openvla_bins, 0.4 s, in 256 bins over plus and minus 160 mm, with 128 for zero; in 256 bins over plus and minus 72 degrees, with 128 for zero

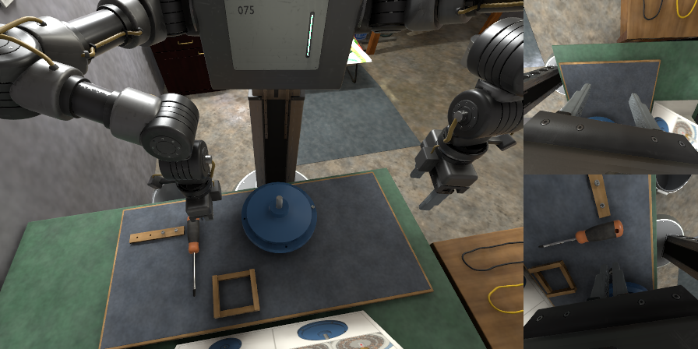R -130 95 637, 4 58 81, -15 -80 58, 8. L 337 30 548, 4 58 81, -10 81 -58, 69. Base. Camera 672, -4 -58 -81

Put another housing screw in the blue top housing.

177 123 131 128 128 128 0 128 128 128 128 128 128 161 128 128 128
